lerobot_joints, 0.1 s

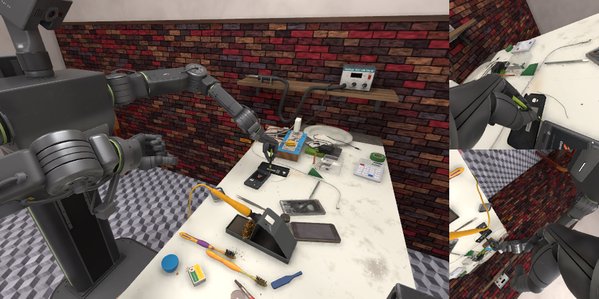R joints 82 50 -75 112 130 -42 -140, 485 -5 317, 60 76 -24, -79 54 -29, 16, tips 14 20 91, 14 59 92, 5 37 62, -8 34 56, -18 33 50. L joints 98 70 -123 90 48 -45 91, 567 478 81, 15 -8 -99, -73 -68 -5, 0, tips 17 -29 104, 14 -46 106, 5 -38 53, -8 -34 48, -17 -32 45. Torso joints 660. Camera 762 -318 558, -40 78 -48, 89 46 0
{"right_j1.pos": 82.1, "right_j2.pos": 49.5, "right_j3.pos": -74.7, "right_j4.pos": 111.7, "right_j5.pos": 130.0, "right_j6.pos": -42.1, "right_j7.pos": -139.6, "right_grip.pos": 19, "right_thumb_x.pos": 14.0, "right_thumb_y.pos": 19.6, "right_thumb_z.pos": 90.8, "right_index_x.pos": 14.2, "right_index_y.pos": 58.6, "right_index_z.pos": 91.7, "right_middle_x.pos": 5.4, "right_middle_y.pos": 36.7, "right_middle_z.pos": 62.1, "right_ring_x.pos": -8.3, "right_ring_y.pos": 33.8, "right_ring_z.pos": 55.7, "right_little_x.pos": -18.1, "right_little_y.pos": 33.2, "right_little_z.pos": 50.0, "left_j1.pos": 98.2, "left_j2.pos": 69.9, "left_j3.pos": -123.0, "left_j4.pos": 89.8, "left_j5.pos": 48.1, "left_j6.pos": -45.3, "left_j7.pos": 91.2, "left_grip.pos": 0, "left_thumb_x.pos": 16.6, "left_thumb_y.pos": -29.1, "left_thumb_z.pos": 104.4, "left_index_x.pos": 13.7, "left_index_y.pos": -45.5, "left_index_z.pos": 105.7, "left_middle_x.pos": 5.3, "left_middle_y.pos": -37.7, "left_middle_z.pos": 52.9, "left_ring_x.pos": -8.0, "left_ring_y.pos": -34.3, "left_ring_z.pos": 48.0, "left_little_x.pos": -17.1, "left_little_y.pos": -31.5, "left_little_z.pos": 45.4, "t1.pos": 659.9}

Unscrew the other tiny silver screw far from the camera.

{"right_j1.pos": 82.1, "right_j2.pos": 49.5, "right_j3.pos": -74.8, "right_j4.pos": 111.7, "right_j5.pos": 130.0, "right_j6.pos": -42.1, "right_j7.pos": -139.6, "right_grip.pos": 19, "right_thumb_x.pos": 14.2, "right_thumb_y.pos": 18.9, "right_thumb_z.pos": 91.2, "right_index_x.pos": 14.7, "right_index_y.pos": 58.9, "right_index_z.pos": 91.7, "right_middle_x.pos": 5.5, "right_middle_y.pos": 36.1, "right_middle_z.pos": 62.0, "right_ring_x.pos": -8.4, "right_ring_y.pos": 33.9, "right_ring_z.pos": 55.4, "right_little_x.pos": -17.6, "right_little_y.pos": 33.1, "right_little_z.pos": 49.9, "left_j1.pos": 100.0, "left_j2.pos": 72.8, "left_j3.pos": -125.8, "left_j4.pos": 83.1, "left_j5.pos": 76.5, "left_j6.pos": -24.4, "left_j7.pos": 42.1, "left_grip.pos": 0, "left_thumb_x.pos": 16.0, "left_thumb_y.pos": -49.3, "left_thumb_z.pos": 96.2, "left_index_x.pos": 17.6, "left_index_y.pos": -24.7, "left_index_z.pos": 95.8, "left_middle_x.pos": 5.3, "left_middle_y.pos": -37.7, "left_middle_z.pos": 52.9, "left_ring_x.pos": -8.2, "left_ring_y.pos": -34.4, "left_ring_z.pos": 47.7, "left_little_x.pos": -16.9, "left_little_y.pos": -32.3, "left_little_z.pos": 45.1, "t1.pos": 659.9}
